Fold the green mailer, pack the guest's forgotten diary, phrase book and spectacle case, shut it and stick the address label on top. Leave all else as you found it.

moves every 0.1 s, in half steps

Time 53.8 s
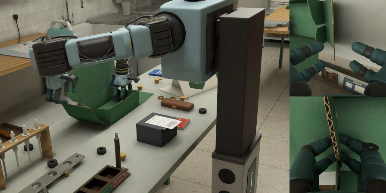C521 R468655659500600500451500413000t519495630i519508631m481507628r481495627e536565667 L420620579523589539455545423041t519528613i519472614m481472613r481529613e436555489

L492546483528500483500
L497556492528500485500
L502562498528500485500
L505564505526500485500
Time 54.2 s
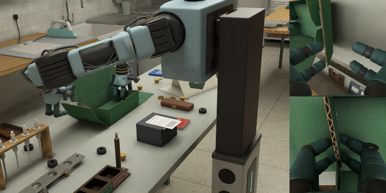C521 R468655659500600500451500413000t519495630i519508631m481507628r481495627e536565667 L419629578531579553460562432041t519528613i519471613m481472613r481529613e438563485

L510564513524500487500
L517562524522498489500
L522556535519498490500
L527548542515498492500
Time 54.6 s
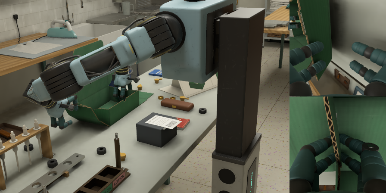C521 R468655659500600500451500413000t519495630i519508631m481507628r481495627e536565667 L422640583537569563466573440041t519528613i519471613m481472613r481529613e440572488

L532530552513500494500
L537514559511500495500
L540500565511500495500
L540492565
